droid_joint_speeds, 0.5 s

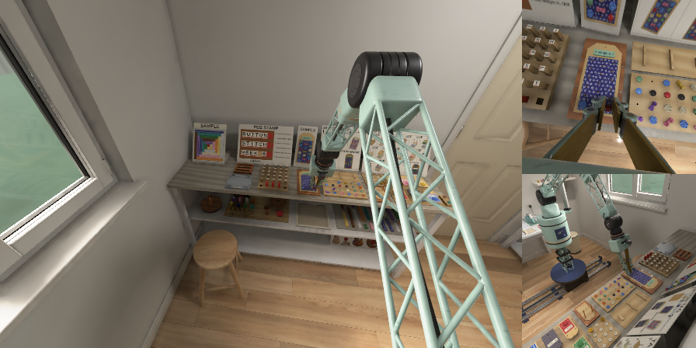R joints -2 57 87 -3 13 5, 1043 27 53, 38 0 -92, 0 -100 0, 17. Torso joints 176. Base. Camera 67 222 821, 80 11 -59, 14 -99 0

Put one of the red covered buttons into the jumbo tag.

[0.00, 0.01, 0.00, -0.01, -0.01, 0.01, 0.93, 0.000, 0.000, 0.000, 0.000]
